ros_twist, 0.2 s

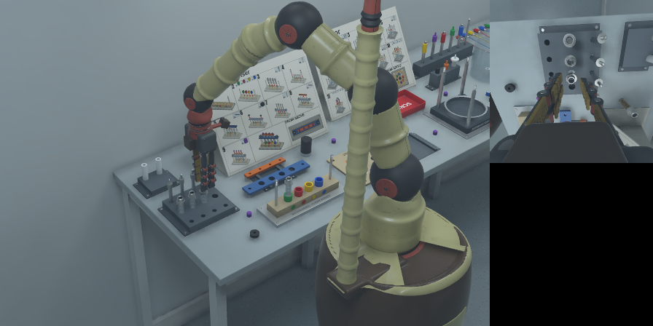R 562 236 108, 0 0 -100, 100 4 0, 35. Base. Camera -969 1108 1460, 67 -45 -59, -56 -83 -1

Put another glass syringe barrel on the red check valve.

twist: {linear: {x: -0.003, y: 0.005, z: -0.073}, angular: {x: 0.00, y: 0.00, z: 0.00}}
gripper: {position: 0.035}
cmd_vel: {linear: {x: 0.000, y: 0.000}, angular: {z: 0.00}}
